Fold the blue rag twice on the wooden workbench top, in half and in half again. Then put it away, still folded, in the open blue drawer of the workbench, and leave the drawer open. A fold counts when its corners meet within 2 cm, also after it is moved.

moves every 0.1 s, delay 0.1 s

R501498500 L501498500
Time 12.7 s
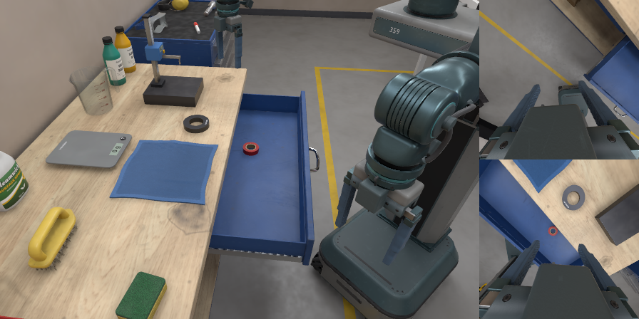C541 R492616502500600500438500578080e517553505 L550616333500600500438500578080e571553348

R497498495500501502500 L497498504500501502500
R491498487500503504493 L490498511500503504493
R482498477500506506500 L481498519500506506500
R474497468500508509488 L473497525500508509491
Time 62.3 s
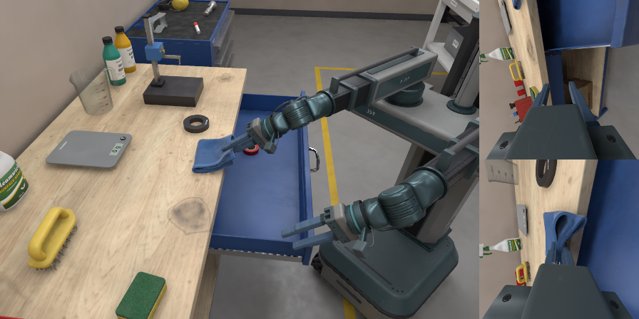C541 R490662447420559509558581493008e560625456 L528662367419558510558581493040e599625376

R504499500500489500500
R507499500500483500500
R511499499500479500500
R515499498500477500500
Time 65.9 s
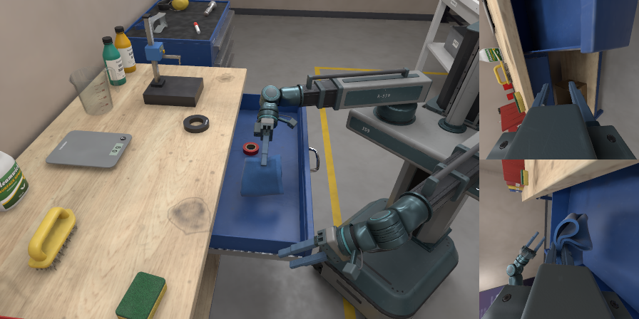C541 R519673440490544411505590543008e550645500 L528683367421560510560580493040e598645376

R501522500e500521500 L501522500e500521500
R501521501e500521500 L501522500e500521500
R501518501e500521501 L501519500e502521500
R501512500e500518501 L501513500e503518500
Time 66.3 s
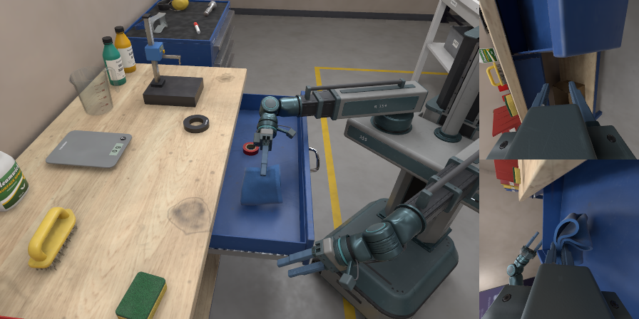C541 R519682440490543410505590543008e550655500 L528693367420560510559580493040e598655376

R501505500
hold
hold
hold
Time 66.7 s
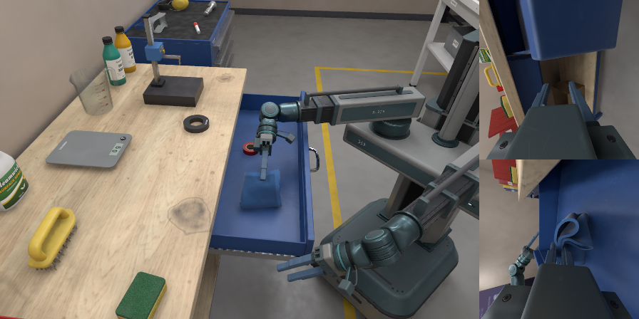C541 R519686440489542410505591542008e550659501 L528696367419558510558581493040e599659376

L501499501
hold
R501499503
R502502508501499501500
R503505515503499501500
R504509522505500500500
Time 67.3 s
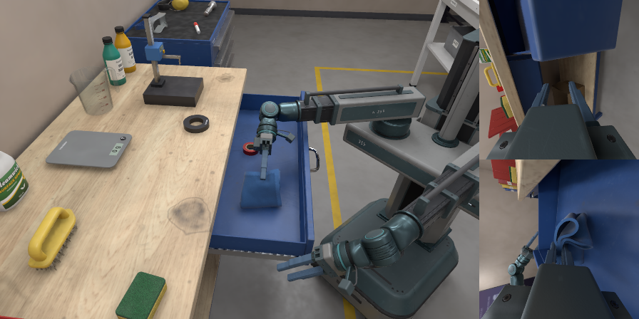C541 R519687441490543410505590543008e550659502 L528696367419558510558581493040e599659376

R504512526507500500500
R504515527509499500500
R504517527510499499500
R504520526512500499500
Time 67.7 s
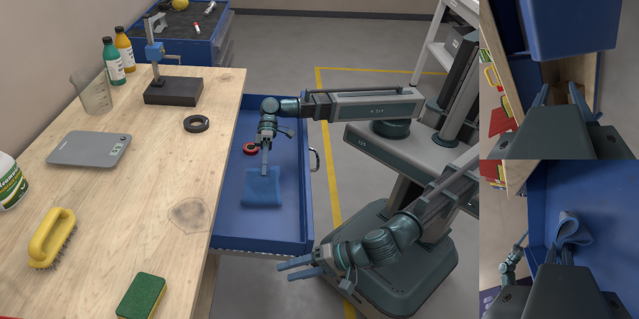C541 R521692452490551415505586551008e552660508 L528696367419558510558581493040e599660376

R504521521513500499500
R503518513512500499500
R501513506509500499500
hold
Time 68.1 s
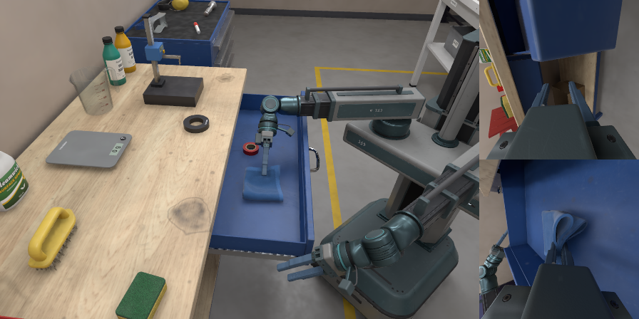C541 R522700461491565424507576564008e552660510 L528696367419558510558581493040e599660376

R501501501502500500500
hold
R501499500
hold
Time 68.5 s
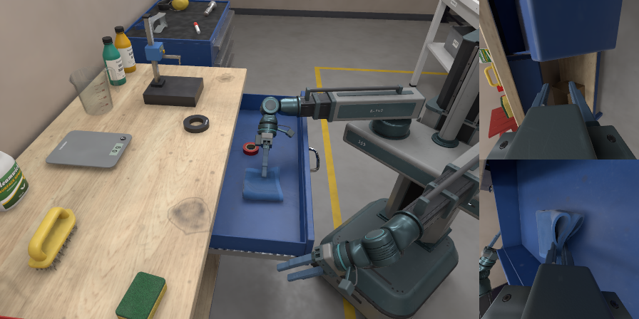C541 R522702461491567427507574567008e552660509 L528696367419558510558581493040e599660376

R501500500501500499511
R501501499
R500501499501501500500
R500500500501501500500
R501497498499500500527
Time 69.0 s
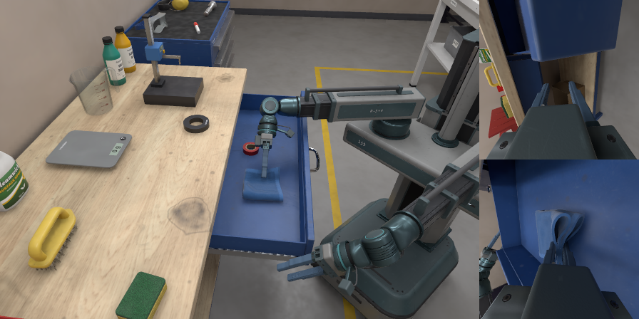C541 R522703461491568427508573568019e552660509 L528696367419558510558581493040e599660376

R500491494496500501500
R500489496495500501500
R502492503496500500500
R503493511496500500500
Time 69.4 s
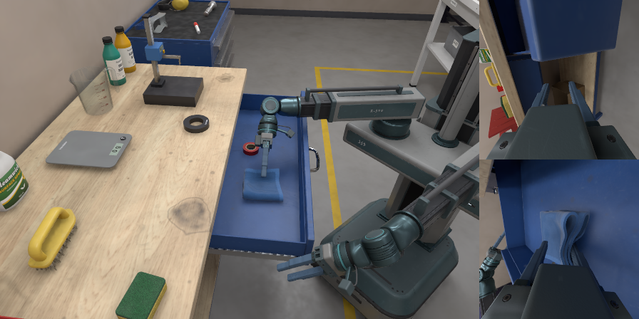C541 R521700459491565424508576564046e552659509 L528696367419558510558581493040e599659376

R503491516495500501500
R503489518494500501500
R503487519493500501500
R503485518492500501500
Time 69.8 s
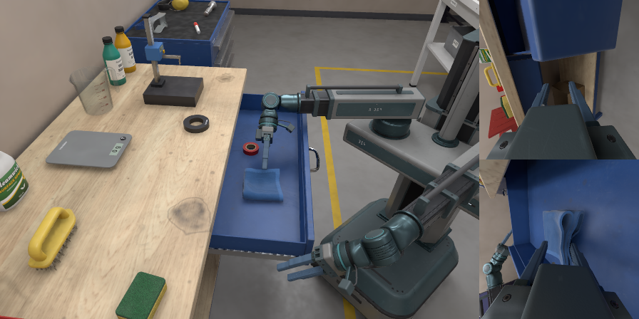C541 R522697465491559420508580559046e553659516 L528696367419558510558581493040e599659376

R503485517492500501500
R502488513494500501500
hold
R501497501
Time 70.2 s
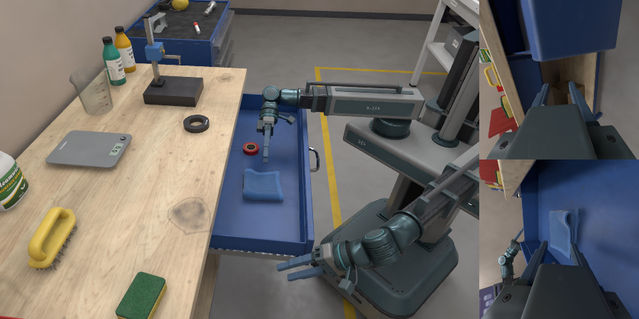C541 R523691473490551414506586550046e554659524 L528696367419558510558581493040e599659376

hold
hold
R501497500 L501497500
R501492500e499493500 L501491500e500493500
R501484500e499486500 L501484500e500486500
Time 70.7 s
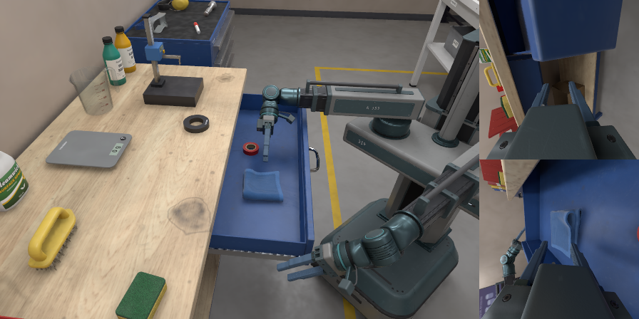C541 R523691473490550414506587550046e554659525 L528696367419558510558581493040e599659376

R501477500e499481501 L501477500e501481500
R501472500e499478502 L501472500e502478500
R501469500e499478502 L501469500e503478500
R501471501e499478502 L501471501e502478500
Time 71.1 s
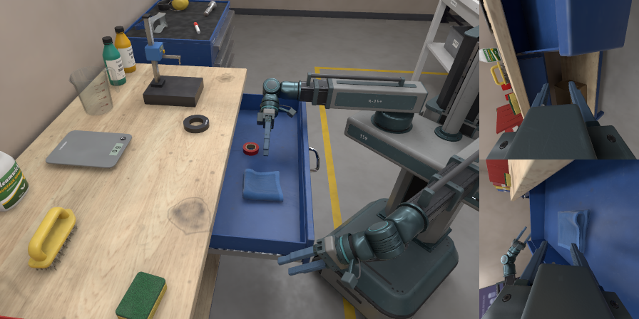C541 R523682473490549414506587549046e554651525 L528688367419558510557582494040e599651376

R501474500e499479501 L501474501e501479500
R501475500e499479500 L501475501e500479500
R501475500e499478500 L501474500e500478500
R501475500e499479500 L501475500e500479500
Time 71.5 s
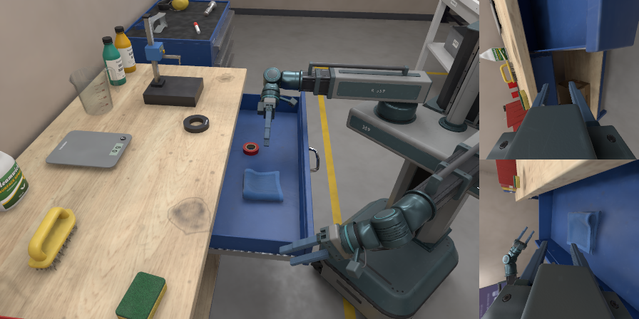C541 R523672473490548413506587548046e554641525 L528677367418557510556582494040e600641376

R501478500e499479499 L501478500e498479500
R501485500e499484499 L500485500e498484500
hold
L501499500
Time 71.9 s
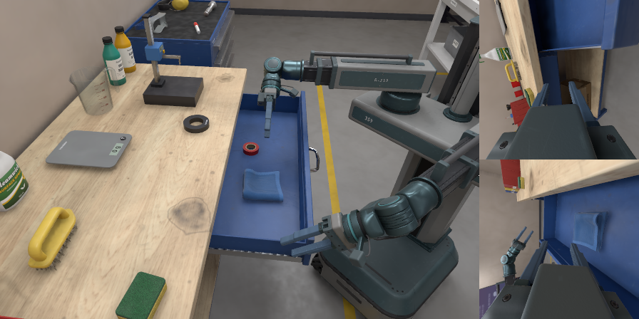C541 R523663473490550414506587550046e554632525 L528669367419558510558581493040e599632376

hold
hold
hold
hold
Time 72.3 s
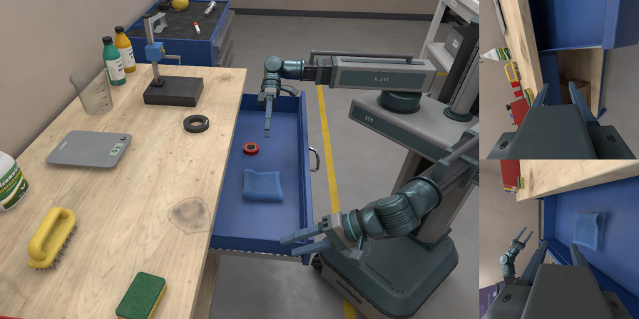C541 R523664473490550414506587550046e554632524 L528669367419558510558581493040e599632376

hold
hold
hold
hold
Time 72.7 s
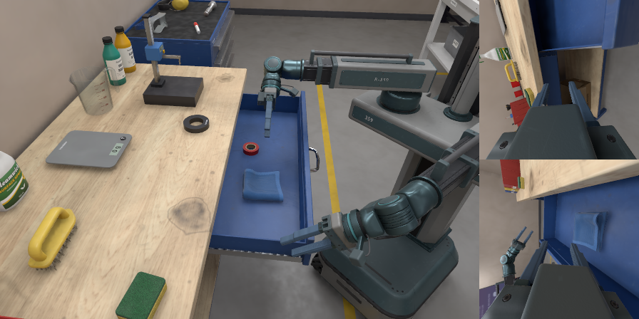C541 R523664473490550414506587550046e554632524 L528669367419558510558581493040e599632376

hold
hold
hold
hold
